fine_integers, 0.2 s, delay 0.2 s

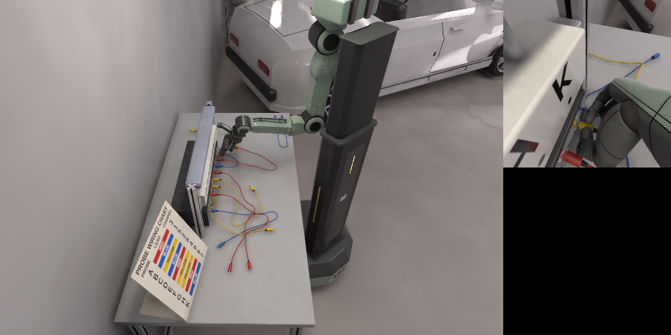R 352 379 864, 5 55 -83, 73 -59 -35, 0, tips 22 42 129, 25 67 132, 8 54 75, -14 52 67. Base. Camera -769 1047 1977, 58 -45 -68, -62 -78 -1
35240,37914,86409,-23886,-10239,-3711,7,2217,4154,12925,2486,6723,13222,803,5419,7493,-1359,5220,6650,0,0,0

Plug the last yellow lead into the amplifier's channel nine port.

35174,37840,86433,-23884,-10248,-3720,433,2211,3772,12886,2426,7019,13194,801,5366,7562,-1361,5224,6641,-5,0,-1
